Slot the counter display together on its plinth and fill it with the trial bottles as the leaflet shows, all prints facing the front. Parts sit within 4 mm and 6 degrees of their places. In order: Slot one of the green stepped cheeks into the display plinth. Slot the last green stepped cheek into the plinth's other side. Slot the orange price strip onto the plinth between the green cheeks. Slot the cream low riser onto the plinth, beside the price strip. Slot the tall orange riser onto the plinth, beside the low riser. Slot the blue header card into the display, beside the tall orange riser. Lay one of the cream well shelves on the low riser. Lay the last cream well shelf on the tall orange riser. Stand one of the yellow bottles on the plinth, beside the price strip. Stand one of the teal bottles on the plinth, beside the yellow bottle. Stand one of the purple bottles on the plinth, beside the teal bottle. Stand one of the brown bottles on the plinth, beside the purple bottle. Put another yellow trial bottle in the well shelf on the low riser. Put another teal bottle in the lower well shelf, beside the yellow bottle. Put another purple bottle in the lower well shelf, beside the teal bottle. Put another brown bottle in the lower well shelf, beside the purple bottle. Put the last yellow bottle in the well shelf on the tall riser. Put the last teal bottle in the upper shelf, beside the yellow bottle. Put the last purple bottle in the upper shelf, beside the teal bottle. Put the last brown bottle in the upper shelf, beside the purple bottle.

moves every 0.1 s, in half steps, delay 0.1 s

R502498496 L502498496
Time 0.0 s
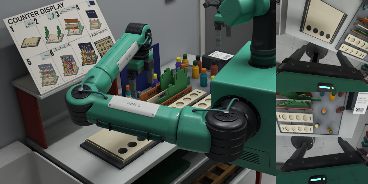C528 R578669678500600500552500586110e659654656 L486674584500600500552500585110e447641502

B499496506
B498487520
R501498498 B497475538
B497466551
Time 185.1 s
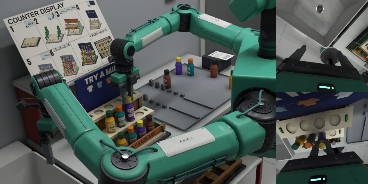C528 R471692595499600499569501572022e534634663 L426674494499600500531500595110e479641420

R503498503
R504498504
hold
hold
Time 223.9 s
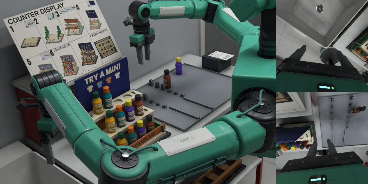C528 R491671642501600501563499578037e568634684 L426674494499600500531500595110e479640420

R559528615500504500500e594526526
R557530617500504500503e585522518
R554528617500504500500e580520512
R550528619500506500500e572520508
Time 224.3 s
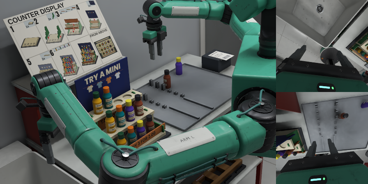C528 R504678668500600500565500576041e589641691 L426674494499600500531500595110e479640420

R550528619500506500500e562518504
R550528619501504499500e554516501
R548528618503504500500e544516500
R547528619501506501500e537514499
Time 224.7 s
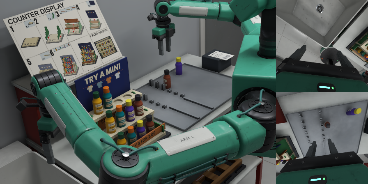C528 R514684694501600499568500574041e605645692 L426674494499600500531500595110e479640420

R547530619501506501500e530508498
R547534619501506501500
R547538616
R544544611500504500500
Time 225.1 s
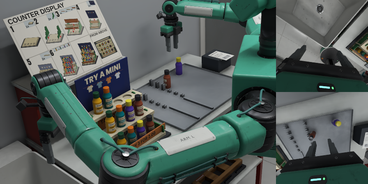C528 R525692720500600499571501571041e612647691 L426674494499600500531500595110e479640420

R535552594503504500500
R526558569503504500500
R514552535
R503540508
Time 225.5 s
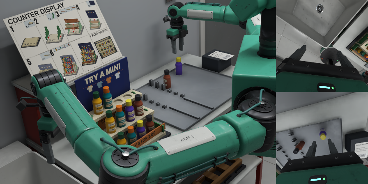C528 R532704739500600499573501569041e612649692 L426674494499600500531500595110e479640420

R500520497
hold
R500496497
hold
hold
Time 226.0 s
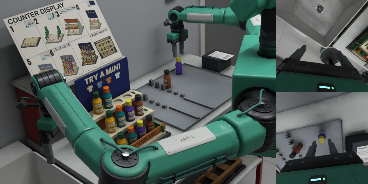C528 R532708740500600500573500569041e612650692 L426674494499600500531500595110e479640420

hold
R500496494
R498496493
hold
hold
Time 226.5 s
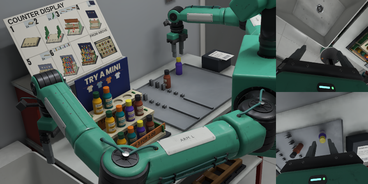C528 R531708739500600500572500569041e612650692 L426674494499600500531500595110e479640420

R503500497
R503514497
R503528497
R501534499500502500500
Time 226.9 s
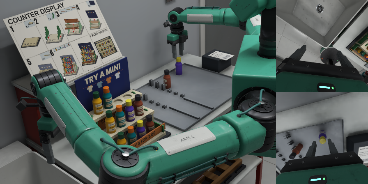C528 R531711739500600500573500569041e612651692 L426674494499600500531500595110e479640420

R501532499
R500518497
hold
hold
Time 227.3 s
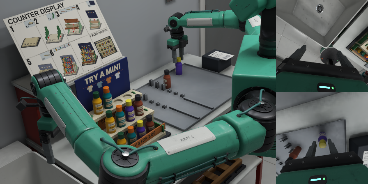C528 R531717739500600500573500568041e611652692 L426674494499600500531500595110e479640420

R503496497500500500460
hold
hold
hold
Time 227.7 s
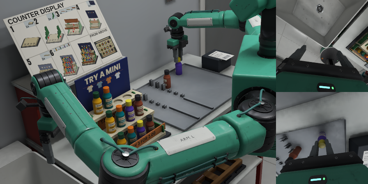C528 R531716739500600499573500568023e611652692 L426674494499600500531500595110e479640420

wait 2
R500478497
R500458497500498500500
R500446492500496500500e497486500 Le499500504
R495440482500490500500e500484500
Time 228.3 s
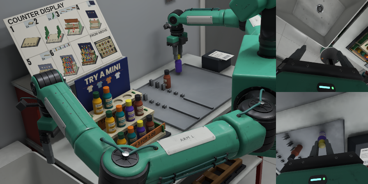C528 R531711739500600499572501569023e611651692 L426674494499600500531500595110e479640420

R485434455500470500500 Le497508503
R473434427500450500500
R464436408500438500500
R459440395500430500500
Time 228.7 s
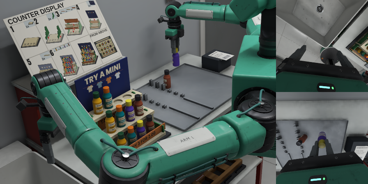C528 R527698728500600500551500586023e613648691 L426674494499600500531500595110e479641420

R455446388500426500500
R455452382500424500500
R455462382497424500500
R453466381497422500500e452486501
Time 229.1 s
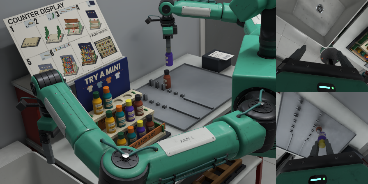C528 R517687704500600501498499600023e609647692 L426674494499600500531500595110e479641420

R452472380499422499500e442482500
R452474380500424500500e433482497
R453478381500424500500e428484495
R450476381499424501500e422486492
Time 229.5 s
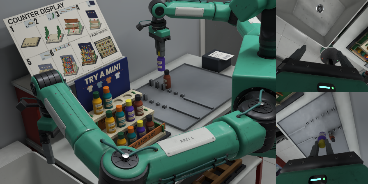C528 R506682678500600500443500582023e598643692 L426674494499600500531500595110e479641420

R450476381497424500500e415486488
R453478381499424499500e409484483
R452478382500424500500e405480476
R448478384499426501500e400482469
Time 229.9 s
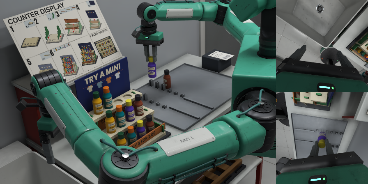C528 R495677653501600500407501537023e581640689 L426674494499600500531500595110e479641420

R442480387499426501500e394484460
R436482390499426501500e391486452
R429484394499426501500e391488443
R423486402499428501500e395488436
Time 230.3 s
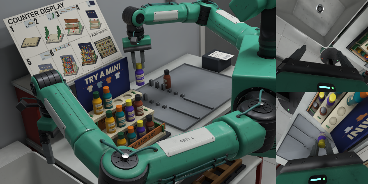C528 R481673628501600500402501482023e559636681 L426674494499600500531500595110e479641420

R420490410500430500500
R424494420500436500500
R438502438500450503500
R455510460500466503500
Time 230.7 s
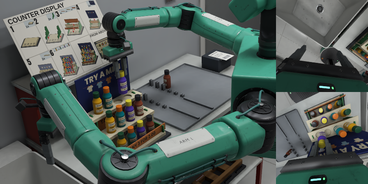C528 R464672609502600501423502436023e538634666 L425674494499600500531500595110e479641420

R478520482499482501500
R497526497
R503520503
hold
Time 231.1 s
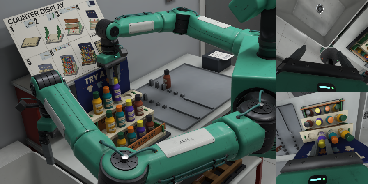C528 R459676605501600500431501427023e531637661 L426674494499600500531500595110e479641420

hold
hold
hold
R503498503
R506498506
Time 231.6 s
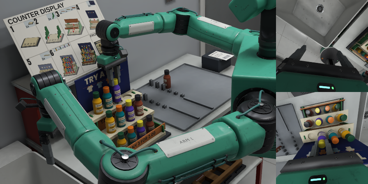C528 R459677605501600500431501428023e531637661 L425674494499600500531500595110e479641420

hold
hold
hold
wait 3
R504502504500512500500e499496499
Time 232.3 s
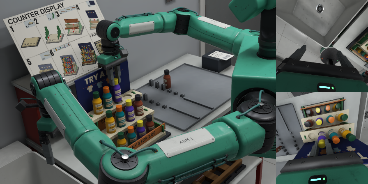C528 R460677606501600500431501428023e532637662 L425674494499600500531500595110e479641420

R504508507500522497500
R503510506500516497500
R503514503499508499500
R503514500
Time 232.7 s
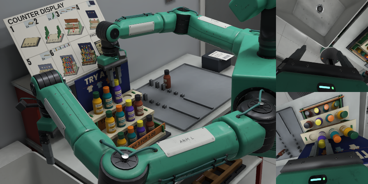C528 R460678607502600500424502435023e532637662 L426674494499600500531500595110e479641420

R503512500500500500500
hold
hold
hold
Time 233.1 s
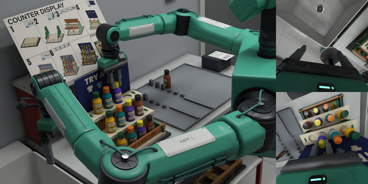C528 R460681607502600500423502436023e532638662 L426674494499600500531500595110e479641420

R504504501500500500511
hold
hold
hold
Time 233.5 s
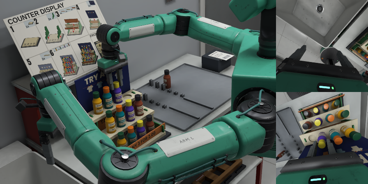C528 R460681607502600500423502436034e532639662 L425674494500600500531500595110e479641420

hold
hold
R501498501
hold
hold
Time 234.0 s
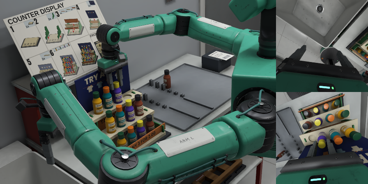C528 R460681607502600500423502436034e532639662 L426674494499600500531500595110e479641420

R503480500
R504462501
R514450508500506500500
R527450518500514500500
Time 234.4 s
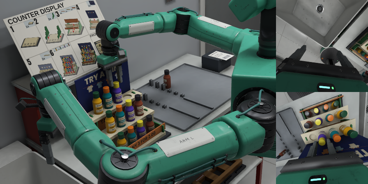C528 R460676607502600500423502436034e532637662 L425674494499600500531500595110e479641420

R555466535500530500500e543482536
R579488553500544500503
R592506571500554500500
R597520581500558500500
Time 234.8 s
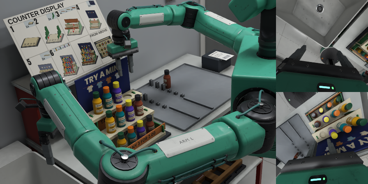C528 R473671616502600500409501458037e542634670 L425674494500600500531500595110e479641420

R590530591500562500500e603522562
R577534598500566500500e606520554
R565534606500566500500e600520543
R558534610501566499504e599520536
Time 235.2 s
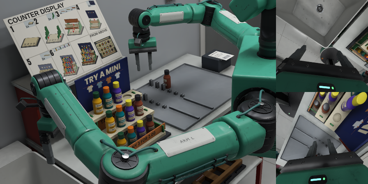C528 R491677636501600499400501505037e565638684 L426674494499600500531500595110e479641420

R548534612501564499500
R544536613501566499504
R540536615501566499500
R540536615503564500500
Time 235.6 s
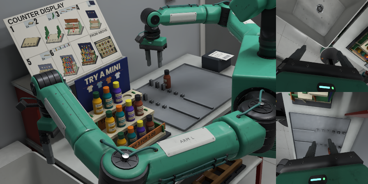C528 R501685660501600499415501552042e585643690 L426674494499600500531500595110e479641420

R538536616503564500500
R537538612501564501500
R535542611501562501500e541506500
R534544604503558500500
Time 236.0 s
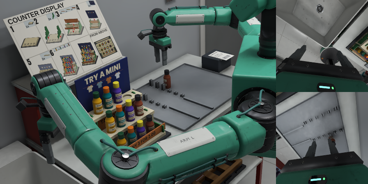C528 R509694686500600499449501586042e600647692 L426674494499600500531500595110e479641420

R526546586503548500500
R520548560501534499500
R511544532500518500500
R504534510501506501500
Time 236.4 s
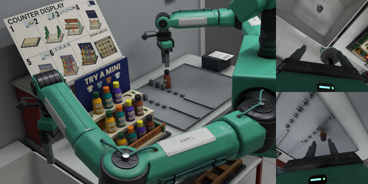C528 R514705703501600499479501598042e606649692 L426674494499600500531500595110e479641420

R501518499
hold
hold
hold
hold
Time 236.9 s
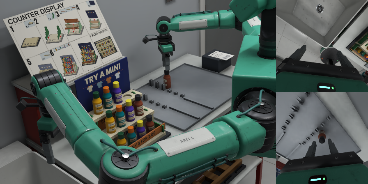C528 R514709703500600500480500598042e606650692 L426674494499600500531500595110e479641420

hold
R500496494
hold
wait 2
R501514499
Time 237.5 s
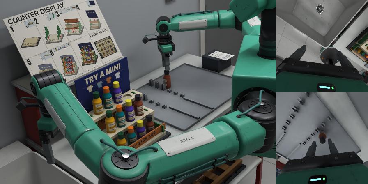C528 R514708703500600500480500598042e606650692 L426674494499600500531500595110e479641420

R501530499
R503536497
R503530497
R501516499
